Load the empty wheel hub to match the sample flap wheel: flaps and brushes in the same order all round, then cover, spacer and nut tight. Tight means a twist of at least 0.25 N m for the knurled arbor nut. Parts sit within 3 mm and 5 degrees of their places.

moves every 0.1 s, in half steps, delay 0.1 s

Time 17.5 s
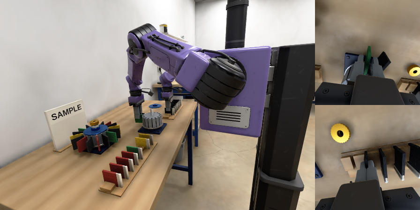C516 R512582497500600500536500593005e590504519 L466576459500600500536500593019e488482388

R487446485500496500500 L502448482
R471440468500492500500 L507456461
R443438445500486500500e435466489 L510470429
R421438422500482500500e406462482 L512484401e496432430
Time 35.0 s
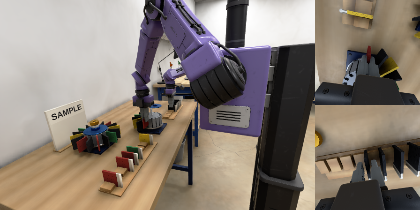C516 R518581514500600500536500593019e600507518 L478572432500600500407500536005e505458378

R500506500 L500518500e493508507
L500512500
hold
R500500498498500500481 L500502498500500500514
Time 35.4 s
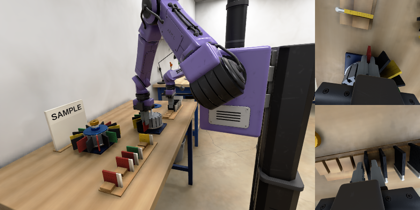C516 R518583514500600500535500593019e600507519 L478576432500600500407500536005e503460380

hold
hold
L500500500
R500496500 L500496500
R500480500 L500480500
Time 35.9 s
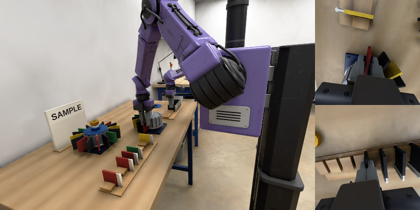C516 R518583514500600499535501593005e600507519 L478576432500600500407500536019e503460380

R500460498502498500500 L500460498
R498448480502488500500 L497452482500508500500
R496446456500474498500 L491454461500520500500
R490448423500454498500 L480468429500538500500
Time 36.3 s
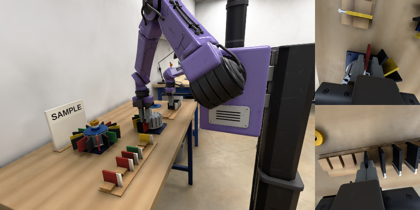C516 R518576513499600500532500595005e601505518 L478570430500600500408500538019e504456375

R481450393500434498500 L472480402500554500500
R475454370500420500500e450474500 L466492380500564500500e459476397
R470456360500414500500e432470498 L463498371500570500500e457484387
R466460358498412500500e417468493 L463502367498572500500e458492381
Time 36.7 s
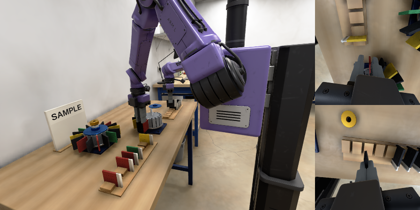C516 R515567494500600501492499600005e593500518 L473567413500600501425499566019e498451357

R460462361498410500500e400464484 L463506367498572500500
R453468363498408500500e390468477 L463508367498572500500
R449472366498408500500e381474468 L463512367498572500500
R443480366498410500500e376482458 L463512365498572500500
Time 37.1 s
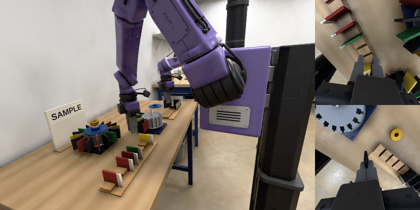C516 R508561469500600501441500580005e574494515 L466567390500600501460499592019e492452335

R439486373498414500500e380492452 L465512370498570500500
R449494398498432500500e402498454 L473510398498556500500
R462498429498450502500e433506465 L480506427498540500500
R472500454498466502500e454506474 L486504451496528500500
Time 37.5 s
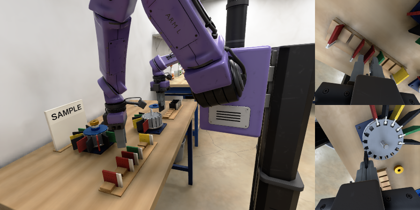C516 R499559450501600500411501546005e558493508 L461569370500600501496499600019e492456317

R477502464498470502500e460510477 L489502459496524500500
R477502462500472500500e460506475 L489502459498522500500
R474502458500470500500e460510475 L488504455500522500500e514502479
R468508448500466500500e453516468 L485506445500528500500e531462538
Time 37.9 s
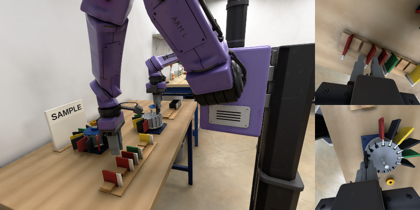C516 R494559442500600500404500527005e550494504 L459570362500600500512500599019e493459309

R461512443500460502500e447522462 L483506437498532500500e538442573
R466518449498462502500 L481502443498530502500e532450572
R473518464498470502500 L487500459498522502500e517476539
R484514477 L492500475500514502500e507490515
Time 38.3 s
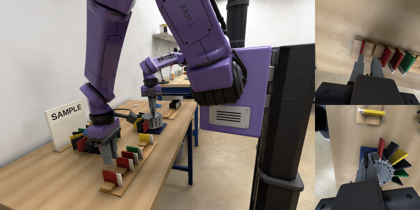C516 R488561432500600500400500502005e540498496 L455571351500600500531500595019e499452318

R491506489500492502500 Le502496506
R500502496500498500500 L500500496500502500500
hold
hold
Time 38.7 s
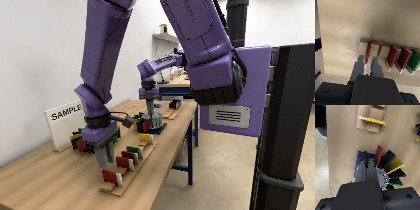C516 R486562430500600500400500497005e539499495 L455571349500600500535500594019e499451318

hold
hold
R498504500 L500504500
R498508500 L500508500
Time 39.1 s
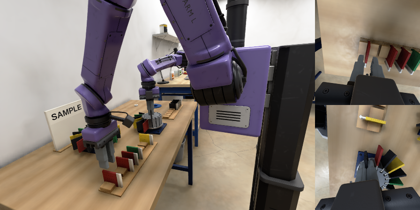C516 R486562430500600500400500497005e539499495 L455571349500600500535500594019e499451319

R498512500498500500500 L500516502
R500512500 L500520500
R500514500 L500524500
R500514500498500500500 L500524500
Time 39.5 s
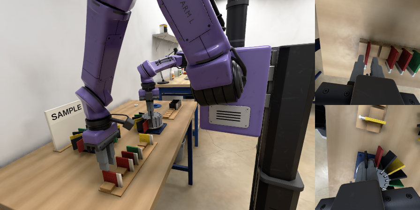C516 R486564430500600499400500497005e539500495 L455574349500600500535500594019e496452320

R500514500 L500526500
R500516502 L502526500
R500522502 L502524500
R500528500 L500522500
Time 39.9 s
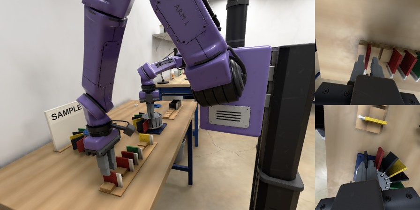C516 R486567430500600498400500497005e539502496 L455578349500600500535500594019e493453322

R500534498 L500518500
R500534500e496526500 L500514500
R500532500 L500510500
R500526500 L500508500
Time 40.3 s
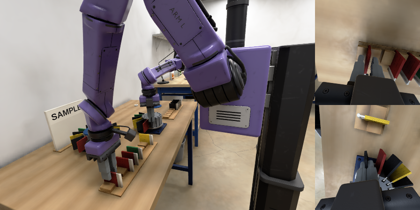C516 R486573430500600498400500497005e538506496 L455582349500600500535500594019e490455324

R500520500
R500512500
R500506500
R500502500500500500514 L500502500500500500481
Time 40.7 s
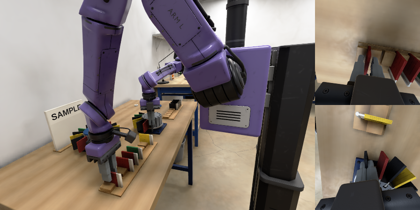C516 R486576430500600498400500497005e538507496 L455582349500600500535500593019e490455324

hold
hold
L500500500
R500498500 L500498500
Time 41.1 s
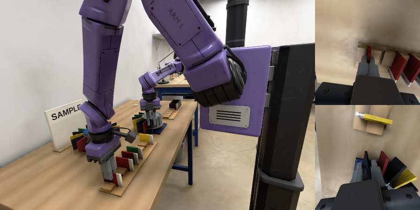C516 R486577430500600498400500497019e538507496 L455583349500600500535500593005e490455324

R500480500 L500480500
R502458502 L500460502500504500500
R504438506500504500500 L503442514500518500500
R507428513500508500500e517460509 L508436529500536500500e541488464
R515428535500522500500e532458521 L513436555500566498500e531496465
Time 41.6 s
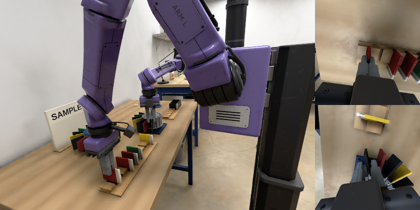C516 R486571431500600498400500498019e539503496 L455577350500600500538500592005e494453322

R523434560502536498500e551458536 L516438577500592498500e519496484
R531446586502552498500e568460547 L522448593500612498500
R538460601500560498500 L526460600500620500500
R541478609500564498500 L531472602500624500500
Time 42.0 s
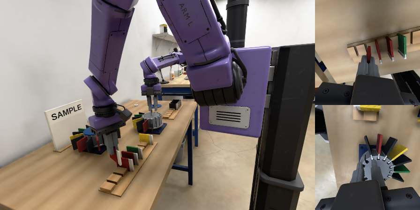C516 R490558442500600499402500521019e550495504 L458565363500600500584500555005e497453318

R541492609502566498500 L530478600502626500500
R541504607502566498500e588498543 L534484598502626500500
R541514607502568498500e590510541 L534488596502626500500
R543520609500566498500e589518537 L538490595502626500500
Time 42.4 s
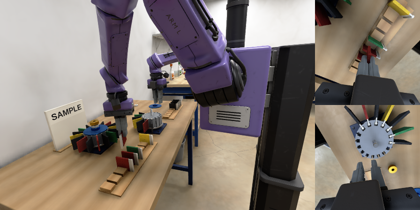C516 R497556458499600499416500554019e563493510 L463561379500600499599500490005e491456319

R543524611500566498500e587518529 L542490595502626498500
R543526611502566498500e586520525 L546490593502626498500
R543528609502568498500e582524519 L548494590502626500500
R541528607502566498500e575524514 L550494590502626500500
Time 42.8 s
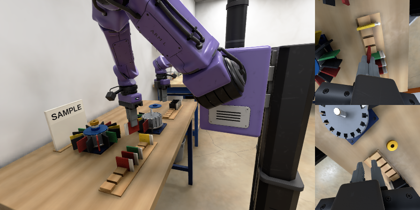C516 R504560478500600499444501583019e579496516 L470559396500600499563499423005e482462325

R541528607502566500500e575526510 L552496590502626500500
R541528609502566500500e573526506 L554496590500626500500
R541526609502566500500e564528503 L557500588500626500500
R541526607502564498500 L559502585500624498500
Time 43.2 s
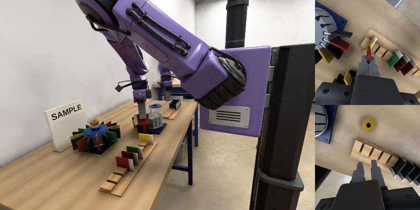C516 R512565499500600499487500599019e595502518 L480558414499600499480499402005e474469340

R540524601500562498500 L559506579502620498500
R536522589500556500500 L554512570502608498500
R530518576502546500500 L547520558502590500500
R520512552502532500500 L536522541502562500500
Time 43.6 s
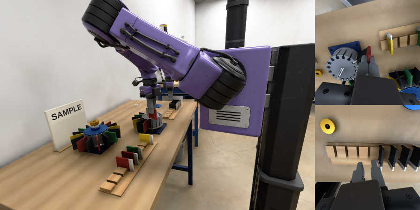C516 R519569515500600499520501598019e602505518 L489559426500600499425499433005e471474350

R513508533502520500500 L522520524502538500500
R505504514 L511514509500518498500
hold
L500502500
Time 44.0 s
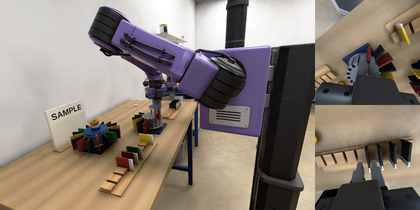C516 R522571523500600500536500593019e605506518 L494562432500600500409500459005e470479357

hold
hold
R500504500 L498504500
R500508500 L498508500
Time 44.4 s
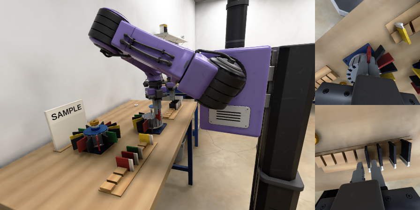C516 R522571522500600500535500594019e605506518 L494563432500600500409500459005e470479357

R500514500 L498512498
R498518500 L500512498
R500522500 L500512500
R500524500 L500514500e494512500
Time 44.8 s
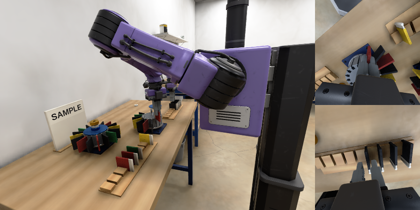C516 R521574523500600500535500594019e604507518 L494565432500600499409500459005e470480358

R500526498 L500514500
R500526500 L500516500
R500524500 L500522500
R500522500 L502528500
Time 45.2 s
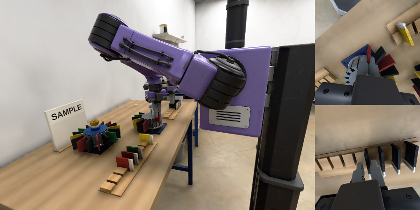C516 R521578523500600500535500594019e604507518 L494567432500600500409500459005e469482358

R500518498 L500532500
R500516500 L500534500
R500510500 L500532498
R500508500 L500526498
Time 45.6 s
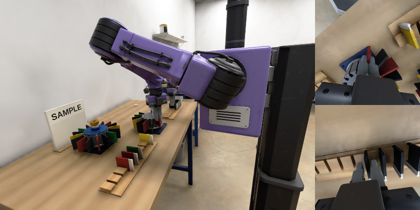C516 R522582523500600500535500594019e603508518 L494573432500600499409500459005e468484360

L500518500502500502500
L500512500
hold
R500500498500500500481 L500502500500500500514
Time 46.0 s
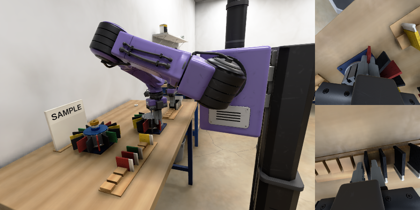C516 R521583523500600500535500594019e603508518 L494576432500600500409500459005e468485361

hold
hold
hold
L500496500
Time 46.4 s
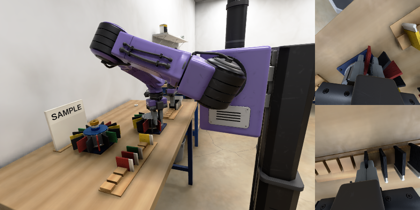C516 R521583522500600500535500594005e603508518 L494577432500600500409500459019e468485361

R500492500 L500478498
R500482500 L500458498500498500500
R500470500 L497450492500484500500e504476480
R500466496500498500500 L493458483500464500500
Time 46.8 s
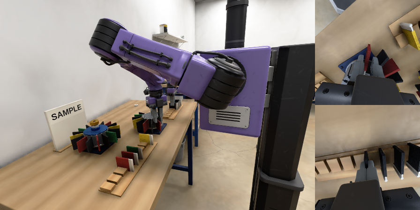C516 R521580522500600500535500594005e604507518 L494571432500600500410500457019e469482359

R497466482500484500500 L485470469500434500500
R491468463500466498500 L476482458500408500500
R485468435500440498500e484492501 L472490450500388500500
R479470411500420500500e474490502 L471496446500378500500
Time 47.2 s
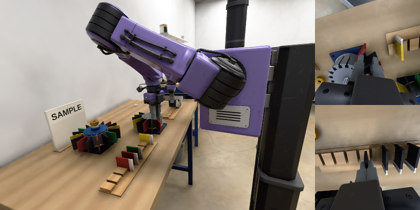C516 R520574517500600500518500598005e603506518 L490567425500600500441500419019e471475352

R475472396500406500500e466488503 L471500444500374498500
R473472390500400500500e458484503 L471500444500374498500
R473474388498398500500e452480502 L469504444498374500500
R472472386498396500500e444484501 L469504444498374500500
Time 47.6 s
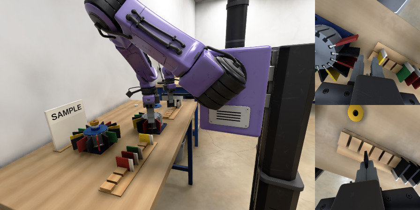C516 R515569498500600501459499591005e596503518 L485567416500600501515501401019e477466346

R474474386498396500500 L471506444498374500500
R474474386500396500500 L471506444500374500500
R473476388500396500500 L471506444500374500500
R473476388498396500500 L469506444498374500500e546462494
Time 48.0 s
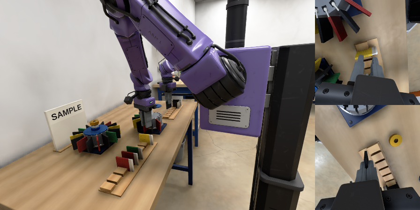C516 R511565478500600501412500548005e584499518 L480568406500600501581500441019e485458343

R473478388498396500500 L469506444498374500500e544466498
R472478386498398500500e412494477 L469508444498374500500
R473482388500398500500e407498472 L471506444500374500500
R475486388498398500500e407504466 L471506444500374500500
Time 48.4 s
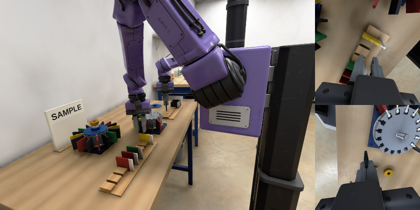C516 R506561460500600500400500494005e572497515 L475569397500600500600500505019e491453342

R475494396498404500500e413508463 L471506446500376500500
R476500406498414500500e421514462 L471506446498380500500
R482508425498432502500 L474506454498392500500
R486512447498450502500 L479504462500410500500
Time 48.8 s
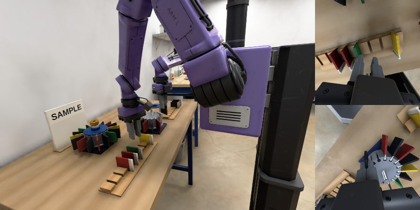C516 R502560441501600500423501436005e553499507 L469571386500600500562500578019e499448346

R492514471498472502500 L486502473500438500500
R497510488 L493500483500462500500
R500506498
hold
